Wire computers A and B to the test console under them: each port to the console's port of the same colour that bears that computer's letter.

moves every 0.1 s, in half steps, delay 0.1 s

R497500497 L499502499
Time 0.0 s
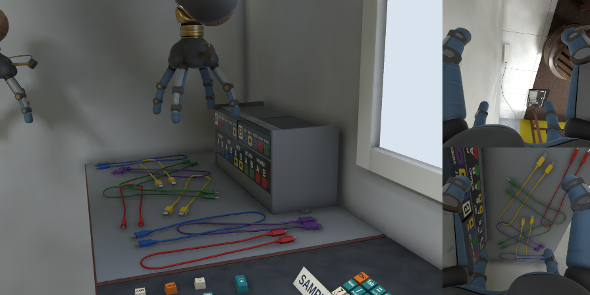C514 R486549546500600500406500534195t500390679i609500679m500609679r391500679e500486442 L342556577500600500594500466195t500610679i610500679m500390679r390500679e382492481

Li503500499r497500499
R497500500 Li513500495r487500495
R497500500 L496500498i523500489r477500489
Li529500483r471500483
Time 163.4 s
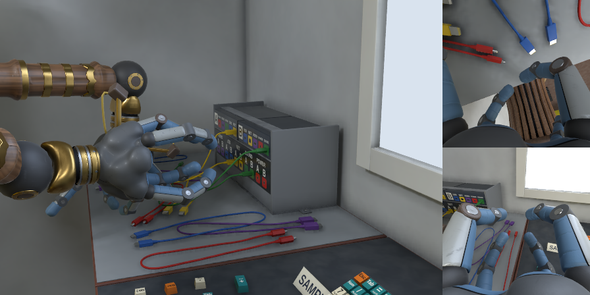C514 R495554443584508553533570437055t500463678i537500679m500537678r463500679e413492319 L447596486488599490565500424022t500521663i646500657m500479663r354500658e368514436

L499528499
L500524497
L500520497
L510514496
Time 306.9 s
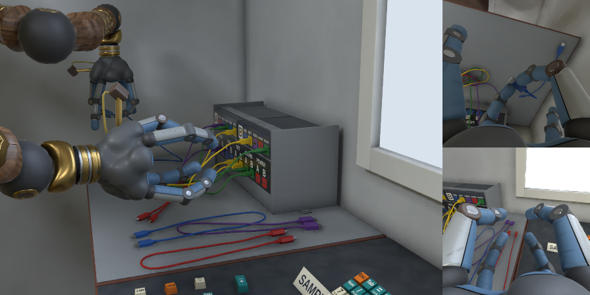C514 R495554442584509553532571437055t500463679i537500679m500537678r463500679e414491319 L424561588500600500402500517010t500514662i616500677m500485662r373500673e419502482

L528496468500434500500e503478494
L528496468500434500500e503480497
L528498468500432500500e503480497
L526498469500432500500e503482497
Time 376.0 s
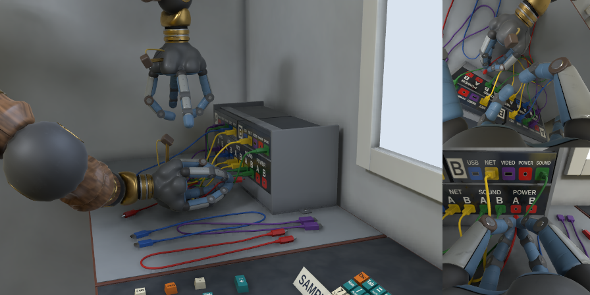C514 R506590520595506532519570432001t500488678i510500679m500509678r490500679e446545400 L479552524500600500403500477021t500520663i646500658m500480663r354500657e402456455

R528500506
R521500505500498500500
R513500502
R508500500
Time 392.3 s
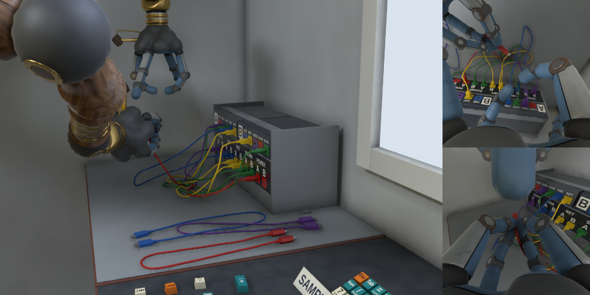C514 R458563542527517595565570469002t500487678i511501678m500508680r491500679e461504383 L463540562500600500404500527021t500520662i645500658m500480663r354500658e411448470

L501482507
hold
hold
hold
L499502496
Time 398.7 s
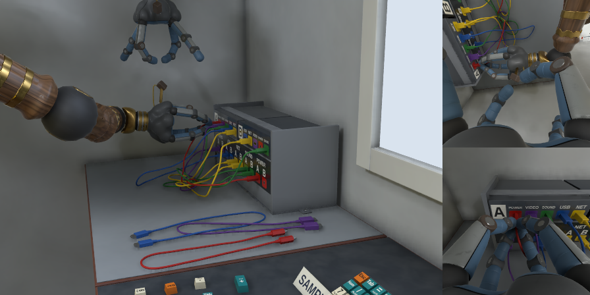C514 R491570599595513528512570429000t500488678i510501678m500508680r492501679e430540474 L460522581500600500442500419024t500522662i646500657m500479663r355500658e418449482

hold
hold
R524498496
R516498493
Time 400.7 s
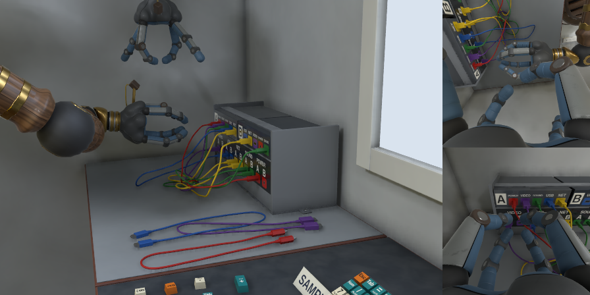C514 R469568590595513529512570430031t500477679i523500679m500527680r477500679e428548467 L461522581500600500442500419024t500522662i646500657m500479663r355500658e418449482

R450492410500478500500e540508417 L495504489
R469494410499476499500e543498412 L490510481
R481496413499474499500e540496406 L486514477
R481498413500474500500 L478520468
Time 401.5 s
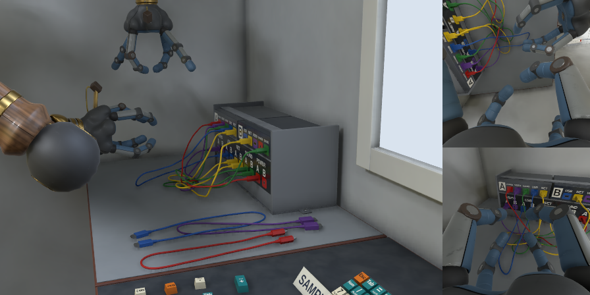C514 R451564555578514561536570438055t500463679i537500679m500537679r463500679e445548417 L454528571500600500442500419024t500522662i646500657m500479663r355500658e413451472

R476496388499466501500 L449546427e474520456
R473496379499462501500 L451544428e474518461
R472496375499460501500 L460538441e481516471
R470496373499460501500 L473528457e492510489
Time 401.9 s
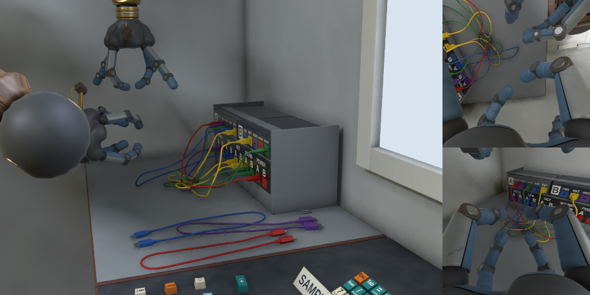C514 R444563532559515579550569449055t500463679i537500679m500537679r463500679e451531384 L444538556500600500442500419024t500522662i646500657m500479663r355500658e403455457

R473498382499462501500 L485516476
R477500398499466501500
R482500420499472501500 L497502497
R489502442499480501500
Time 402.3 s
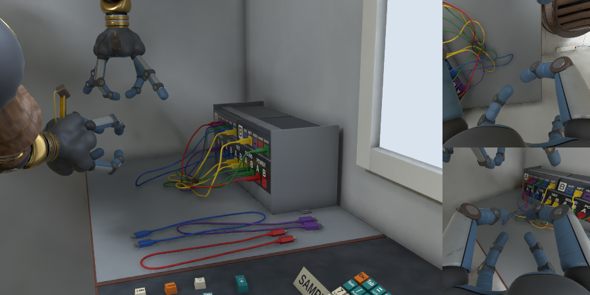C514 R438562510539516591561570462055t500463679i537500679m500537679r463500679e445508352 L440542550500600500442500419024t500522662i646500657m500479663r355500658e399457452

R495502463499488501500
hold
hold
hold
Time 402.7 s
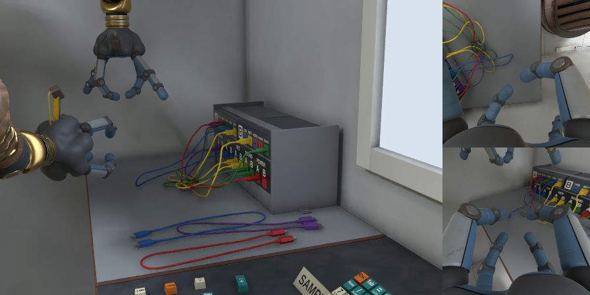C514 R435561500527518595564570469055t500463679i537500679m500537679r463500679e440501343 L439542550500600500442500419024t500522662i646500657m500479663r355500658e399457453

hold
hold
L500498497
hold
hold
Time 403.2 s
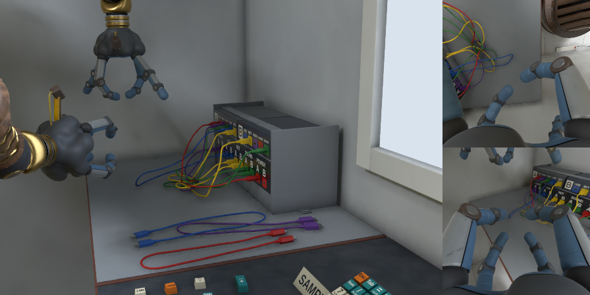C514 R435561500527518595564570469055t500463679i537500679m500537679r463500679e440501343 L440542550500600500442500419024t500522662i646500657m500479663r355500658e399457453

hold
B501499495
B505498482
B510496465
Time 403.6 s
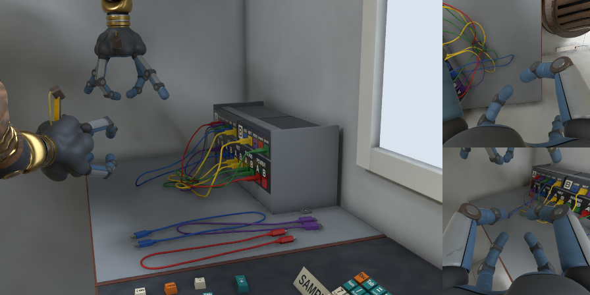C514 R436561499528518594564570468055t500463679i537500679m500537679r463500679e439501342 L441542549500600500441500420024t500522662i646500657m500479663r355500658e399457452

B514493450
B516491440
B518491435
B517491436
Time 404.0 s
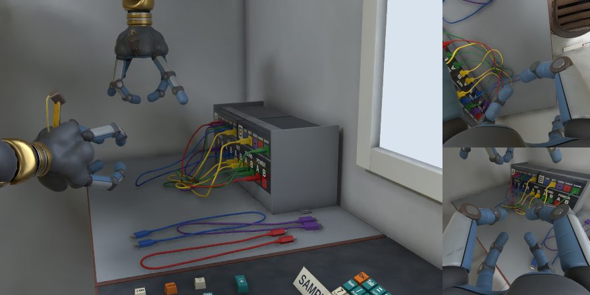C514 R447562479543518589558570458055t500463679i537500679m500537679r463500679e426501325 L460542527500600500429500430024t500522662i646500657m500479663r355500658e402457440

R496500498 B515492443
B512494455
B508497470
hold
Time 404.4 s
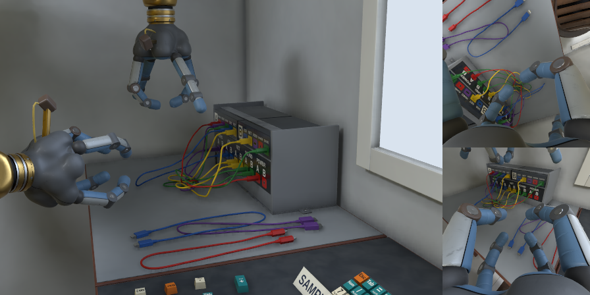C514 R453561457556518581551570450055t500463679i537500679m500537679r463500679e408501308 L474542503500600500418500442024t500522662i646500657m500479663r355500658e404457425

hold
hold
hold
hold
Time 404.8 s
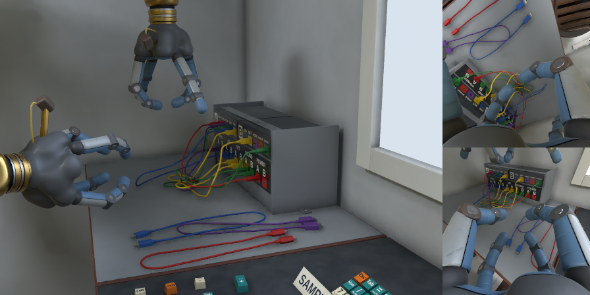C514 R453561457557518580550570449055t500463679i537500679m500537679r463500679e406501306 L475542503500600500418500443024t500522662i646500657m500479663r355500658e404457423

R500502494 L499500496
R497502497 Le523522506
Le525550503
Le524558502
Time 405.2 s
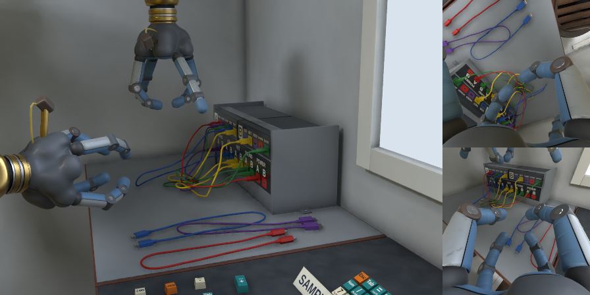C514 R453561456557518580550570449055t500463679i537500679m500537679r463500679e406501306 L475542502500600500418500443024t500522662i646500657m500479663r355500658e404459423

Le530562508
Le527560508
Re527498513 Le527558510
Le528558512
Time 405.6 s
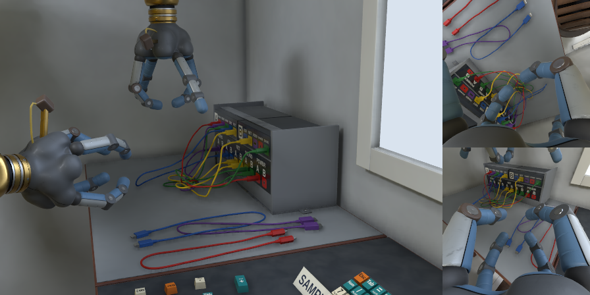C514 R453562456557518580550570449055t500463679i537500679m500537679r463500679e406501306 L475542502500600500418500443024t500522662i646500657m500479663r355500658e405472421

Le528560515
Le527562516
Le531554520
Le529560522
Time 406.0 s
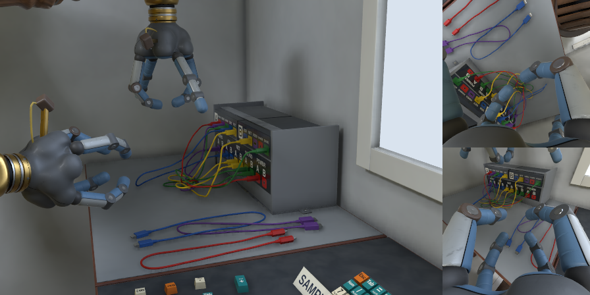C514 R453561457557518580550570449055t500463679i537500679m500537679r463500679e406501306 L475542502500600500418500443024t500522662i646500657m500479663r355500658e405486422

Le531556523
Le529554525
R503502489500504500500 L494506494500492500500
R512498478501512499500 L490510487500480500500e507500504
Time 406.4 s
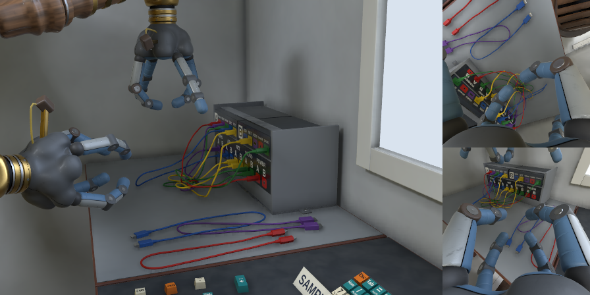C514 R453562456557518580550570449055t500463679i537500679m500537679r463500679e406501306 L475542502500600500418500443024t500522662i646500657m500479663r355500658e407499424

R523500461503522497500 L484518477500464500500e494496497
R535500441503534494500 L477526467500448500500e486502494
R548498423503544494500 L474530464500440500500
R559496411503554494500 L474530464500436500500
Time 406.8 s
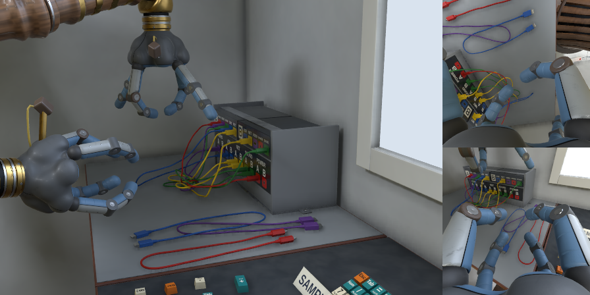C514 R461561446572515567541569441055t500463679i537500679m500537679r463500679e401504304 L471546497500600500440500420024t500522662i646500657m500479663r355500658e401500422

R564494402504554493500 L474530464500436500500
R563494395503550494500 L473532463500436500500e473504492
R558492389503542494500 L473532463500434500500e471500489
R552492384503532494500 L473530463500434500500e472500491
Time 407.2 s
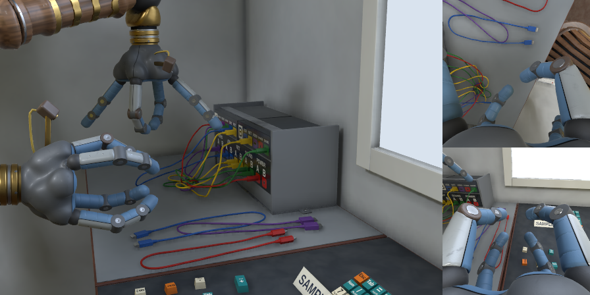C514 R475559424592511537519570431055t500463679i537500679m500537679r463500679e392511302 L466553490500600500486500401024t500522662i646500657m500479663r355500658e391503418

R549490381503524497500 L473532463500436500500e472510494
R542486379501514499500 L474534464500436500500e470526498
R536486385 L474548467500440500500
R529488397 L475570468500444500500
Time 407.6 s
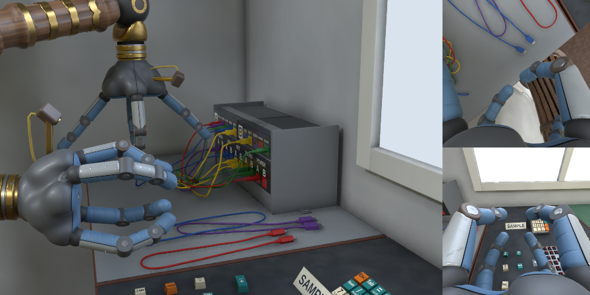C514 R484557401597509524511571430055t500463679i537500679m500537679r463500679e380504296 L461559483500600500529500404024t500522662i646500657m500479663r355500658e380506416

R523492417500502500500 L482586476500458500500
R517494440 L490588487500478500500
R509498463 L497576494
L499556499
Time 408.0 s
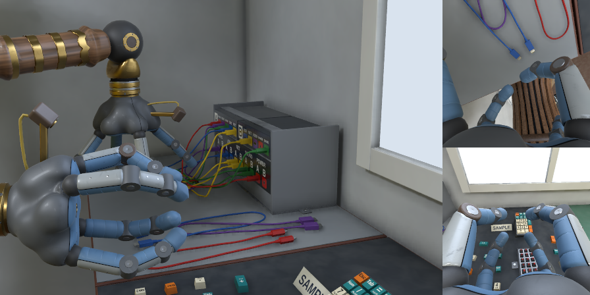C514 R490554382597509523510571430055t500463679i537500679m500537679r463500679e371493292 L457578478499600500558501418024t500522662i646500657m500479663r355500658e372513417

L499534499
L497514497
R497500497
hold
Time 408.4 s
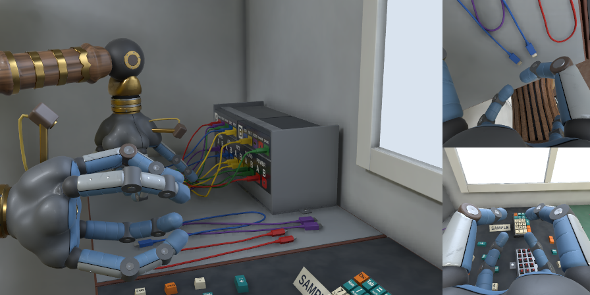C514 R490554381597509523510570430055t500463679i537500679m500537679r463500679e371493292 L457585478499600500557500418024t500522662i646500657m500479663r355500658e371517418

hold
L500516497
L503536497500498500500
L506556497
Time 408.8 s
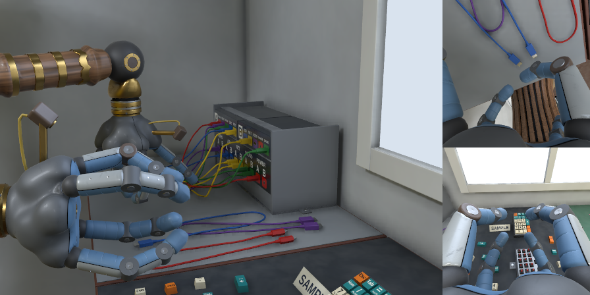C514 R490554381597509523510570430055t500463679i537500679m500537679r463500679e371493292 L457587478499600500557500418024t500522662i646500657m500479663r355500658e370517418

L509566497501498499500
L507562496
L504550496
L503536497499498499500
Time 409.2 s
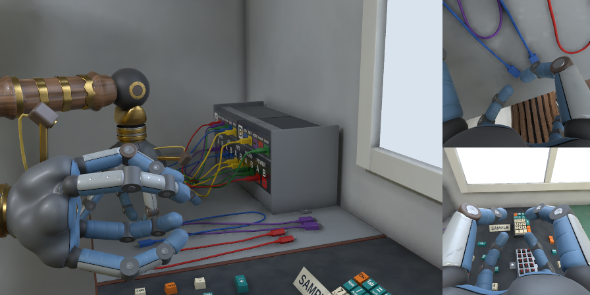C514 R490554381597509523510570430055t500463679i537500679m500537679r463500679e371493292 L459600478499600501558501419024t500522662i646500657m500479663r355500658e371523420

L499526499
L499520499
L499518499t500498500m500502500
L499514499t500496500m500505500
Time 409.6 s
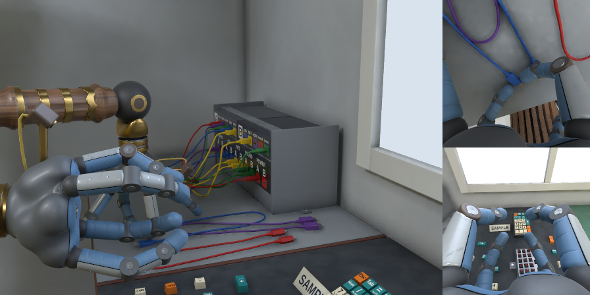C514 R490554381597509523510570430055t500463679i537500679m500537679r463500679e371493292 L460605478500600500559500419024t500522662i646500657m500479663r355500658e371525421

L499510499t500497501
L497510500t500497502m500505500
L497510500t500497502m500502500
Lt500502502
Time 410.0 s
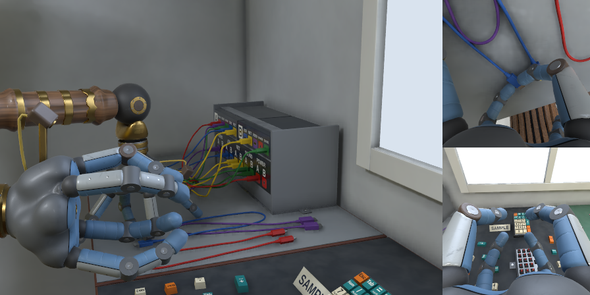C514 R490554381597509523510570430055t500463679i537500679m500537679r463500679e371493292 L460606478500600499559499419012t500516661i646500657m500484663r355500658e371526422

L497510497t500498498i497500503m500509494r501500501
Lt500492493i493500506m500518486r505500504
L497506500t500488490i492500506m500523480r509500507
L497498500t500487491i492500506m500523481r508500507
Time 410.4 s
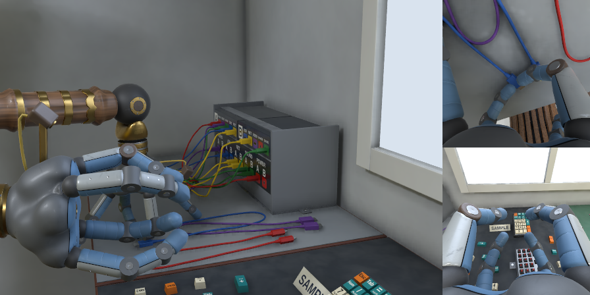C514 R490554381597509523510570430055t500463679i537500679m500537679r463500679e371493292 L460606478501600499559499419010t500515660i643500660m500485662r356500660e371526422

L496486498i492500506r508500506
L497476497t500487490i492500506r508500506
L497470497t500486489i492500505m500524480r508500505
L499464499i492500505r508500505
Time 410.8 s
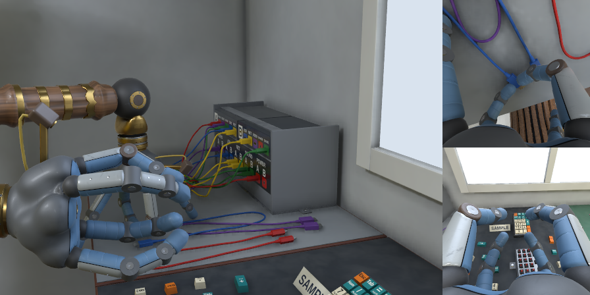C514 R490554381597509523510570430055t500463679i537500679m500537679r463500679e371493292 L459603478500600500559500419010t500515661i632500668m500485662r368500669e371525421

L500452497i492500505r507500504
L499434499i492500505r507500504
L499420499i492500504
L499414499r504500502
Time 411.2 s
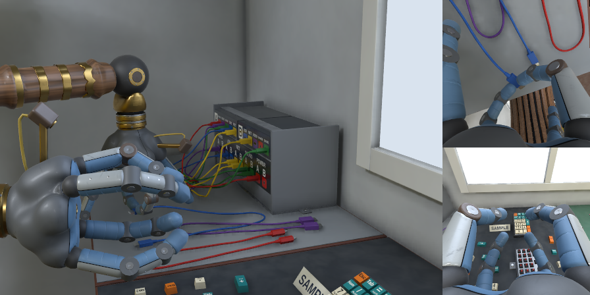C514 R490554381597509523510570430055t500463679i537500679m500537679r463500679e371493292 L460590478500600500559500419010t500515661i622500674m500485663r377500674e371520419

L500414497501502501500e527458488
L501416499501512501500i497500501r503500501e534460492
L507422499500526500500e540466498
L514444503500544500500r503500501
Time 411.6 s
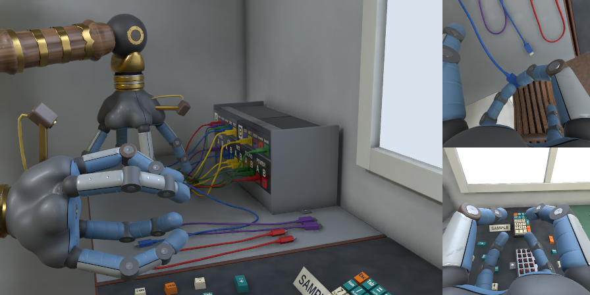C514 R490554381597509523510570430055t500463679i537500679m500537679r463500679e371493292 L460571478500600500554500416010t500515661i617500676m500485663r381500676e374511416

L518470505501558501500r503500501e544488505
L521488505501564501500e545490507
L523492503500566500500e544482505
L521492505500566500500e542486507
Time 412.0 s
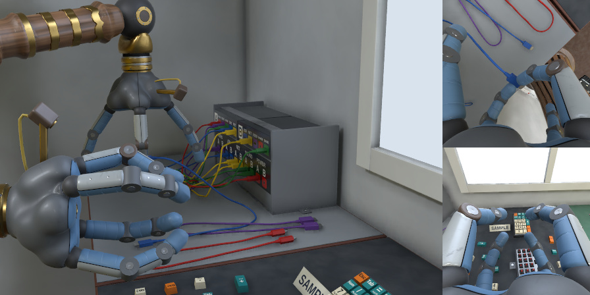C514 R490554381597509523510570430055t500463679i537500679m500537679r463500679e371493292 L465565479500600500513500401010t500515661i616500677m500485663r384500677e379508416

L520492506500566500500e541492508
L520494506500566500500e544470505
L521494505499566499500e540472504
L521494505500566497500e537492509
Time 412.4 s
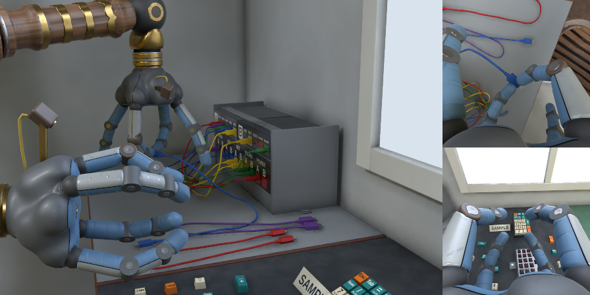C514 R490554381597509523510570430055t500463679i537500679m500537679r463500679e371493292 L469563481500600500463500407010t500515661i616500677m500485663r384500677e385504417

L521494505501566499500e539508515
L520492503500566500500e541510516
L520494506500566500500e541510516
L521494505500566500500e541498514
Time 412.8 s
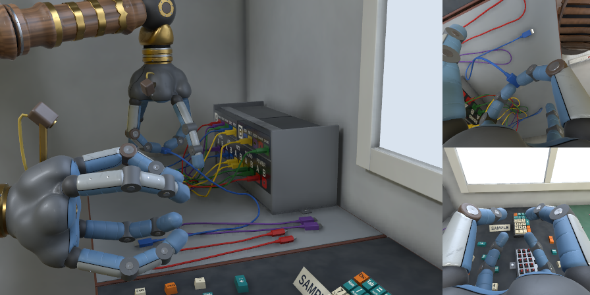C514 R490554381597509523510570430055t500463679i537500679m500537679r463500679e370493292 L474561483500600500422500437010t500515661i616500677m500485663r384500677e390504418

L521494505500566500500e541470508
L521492505500566500500e541468508
L520492503501568499500e538488514
L521492505501566499500e539504518
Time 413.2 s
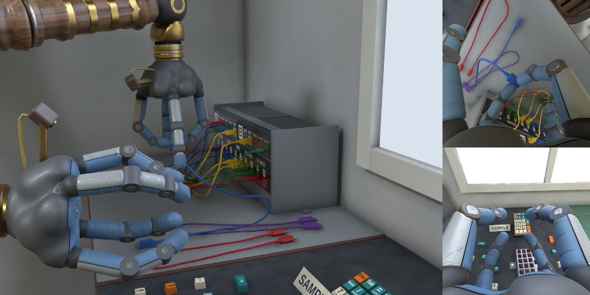C514 R490554381597509523510570430055t500463679i537500679m500537679r463500679e370493292 L480559484500600500401500483010t500515661i616500677m500485663r384500677e395500419

L521492505500566500500e539506518
L520494506500566500500e536510518
L520498509499564499500e538510519
L515516519499556499500e538518522
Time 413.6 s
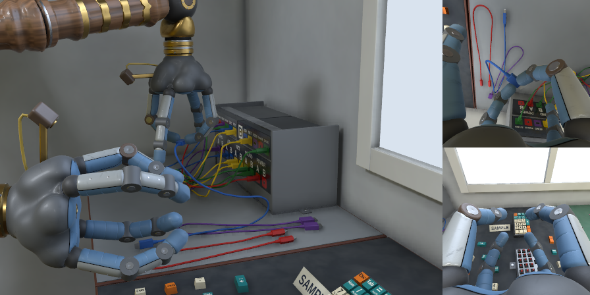C514 R490554381597509523510570430055t500463679i537500679m500537679r463500679e370493292 L484558486500600500406500533010t500515661i616500677m500485663r384500677e400501422

L511534529500542500500e538526525
L504538530500522500500e532524522
L500532523
L495518513501500499500
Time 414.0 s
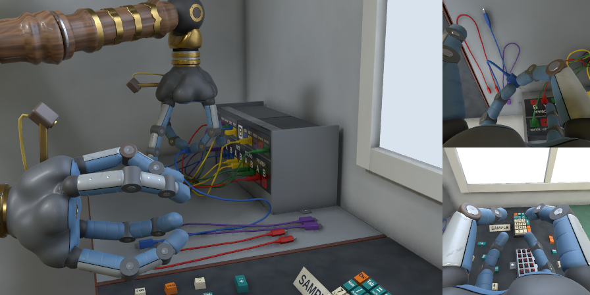C514 R490554381597509523510570430055t500463679i537500679m500537679r463500679e370493292 L487564492500600499418500557010t500515661i616500677m500485663r384500677e405506425

hold
hold
hold
hold
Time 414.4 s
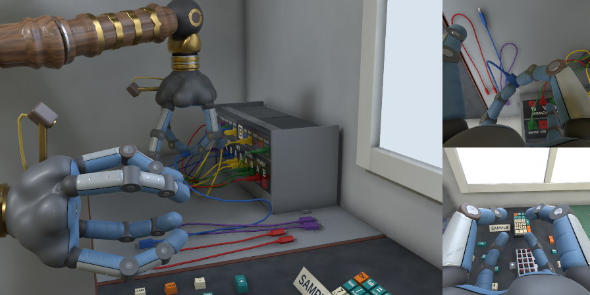C514 R490554381597509523510570430055t500463679i537500679m500537679r463500679e370493292 L486566493500600500418500557010t500515661i616500677m500485663r384500677e405508426

Le520472503
Le523444498
Le521436496
Le523438500
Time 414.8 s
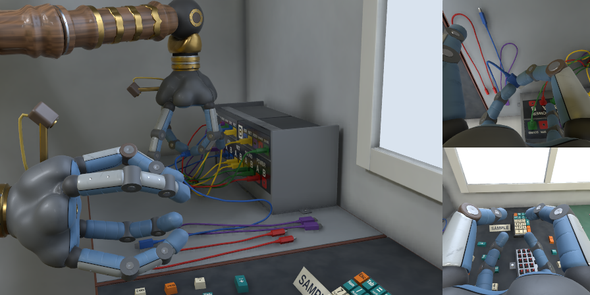C514 R490554381597509523510570430055t500463679i537500679m500537679r463500679e370493292 L487566493500600500418500557010t500515661i616500677m500485663r384500677e405502424

Le525436503
Le523434503
Le523436506
Le527434510
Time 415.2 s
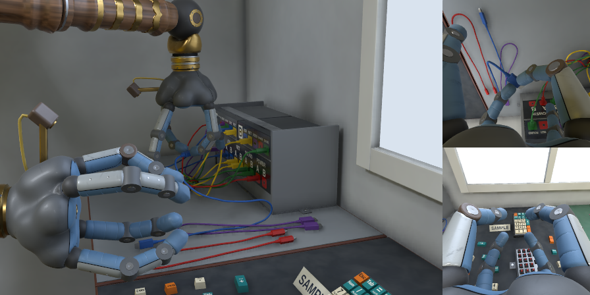C514 R490554381597509523510570430055t500463679i537500679m500537679r463500679e370493292 L487566493500600500418500557010t500515661i616500677m500485663r384500677e407488423

Le527440513
Le525440515
Le526436519
Le529438522
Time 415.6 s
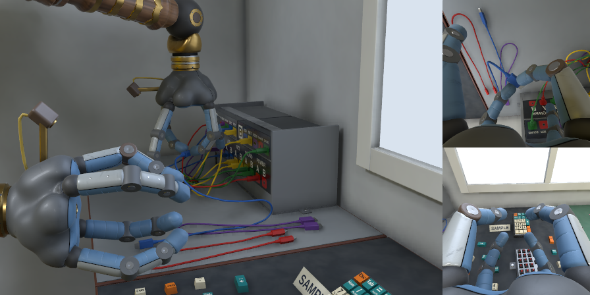C514 R490554381597509523510570430055t500463679i537500679m500537679r463500679e370493292 L487566493500600500418500557010t500515661i616500677m500485663r384500677e409474423

Le528438523
Le528452523
hold
hold
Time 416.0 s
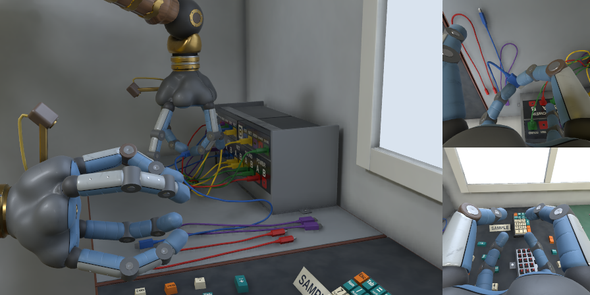C514 R490554381597509523510570430055t500463679i537500679m500537679r463500679e370493292 L486566493500600500418500557010t500515661i616500677m500485663r384500677e411461426

hold
R488504511500496500500 L497502497500502500500
R478504529500492500500
R468506550500484500500 L499500499
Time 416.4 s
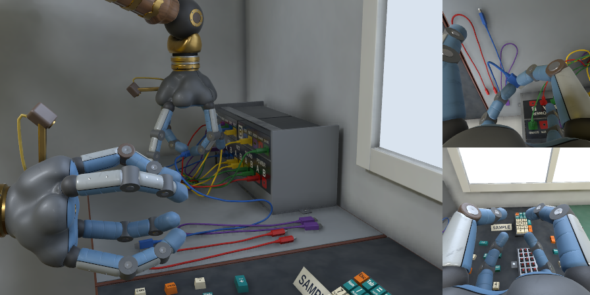C514 R489555383596509525511570430055t500463679i537500679m500537679r463500679e370493292 L486566493500600500418500557010t500515661i616500677m500485663r384500677e411461426

R458510568499478501500
R446512585499474501500
R438512598499470501500
R436512603498468504500
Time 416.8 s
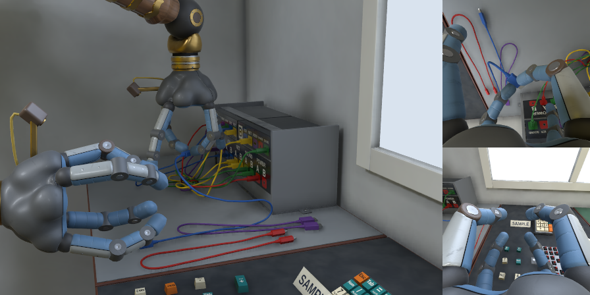C514 R479556401591511540522570432055t500463679i537500679m500537679r463500679e373494293 L487566493500600500418500557010t500515661i616500677m500485663r384500677e411461426

R436512603498466504500
R436512603497466503500
R436512603497468503500
R436512603498466504500
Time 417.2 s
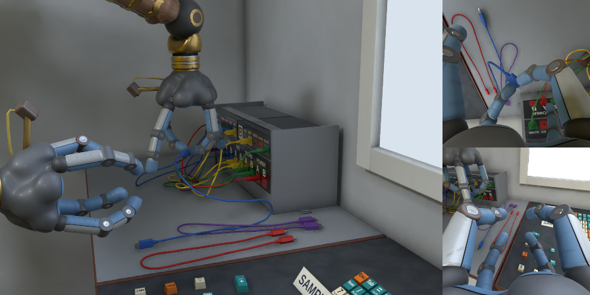C514 R465559425579514560536569437055t500463679i537500679m500537679r463500679e381496295 L487566493500600500418500557010t500515661i616500677m500485663r384500677e411461426

R438512601498466504500
R443512591499470501500
R452510577499476501500
R465508556500482503500
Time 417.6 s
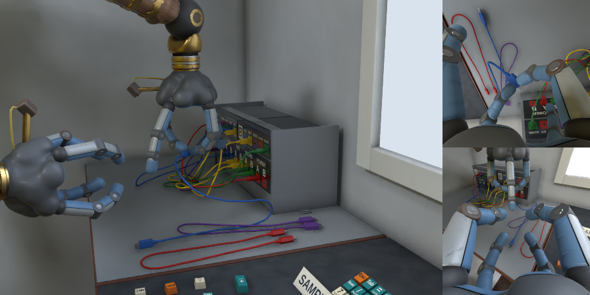C514 R452561447563516576548569446055t500463679i537500679m500537679r463500679e394500300 L487566493500600500418500557010t500515661i616500677m500485663r384500677e411461426

R475506535500486503500
R487504515
hold
hold
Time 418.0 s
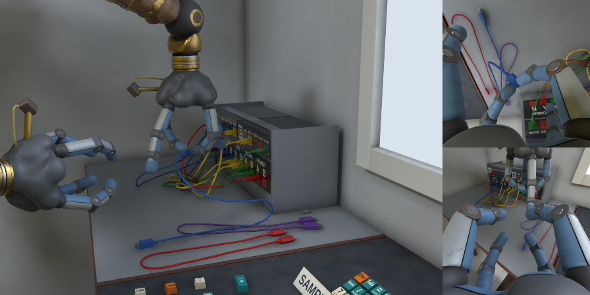C514 R448562455557517580551570449055t500463679i537500679m500537679r463500679e402502304 L487566493500600500418500557010t500515661i616500677m500485663r384500677e411461426

hold
hold
R511496495 Lt500488491i499500500m500522482
R526488495 Lt500490492m500518485r501500500
R543480495 Lt500491494m500516488
